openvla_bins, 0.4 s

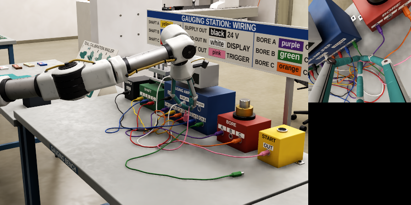R 130 15 1597, 21 76 61, -44 64 -63, 0, tips 0 -3 200, 3 3 201, -5 4 200. Base. Camera 1447, -1 -96 -28

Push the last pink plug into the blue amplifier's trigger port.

128 128 127 128 128 128 42 128 128 128 128 128 128 128 128 128 128 128 128
